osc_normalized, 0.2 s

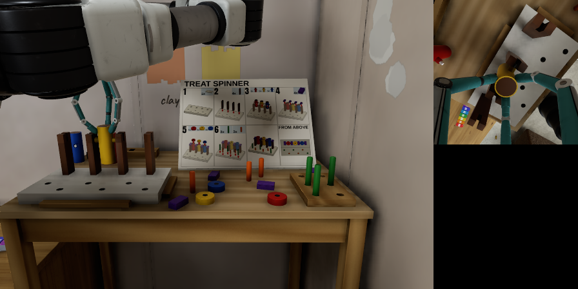R 411 -81 149, 1 -2 -100, -99 -11 -1, 32, tips 0 -22 198, 20 12 199, -19 11 199. Camera -298 -439 287, 97 9 -24, 9 -100 -1

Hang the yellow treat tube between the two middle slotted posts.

[0.002, 0.003, 0.010, 0.000, 0.000, 0.000, 0.64, 0.000, -0.063, 0.013, 0.101, 0.053, 0.032, -0.098, 0.047, 0.029]
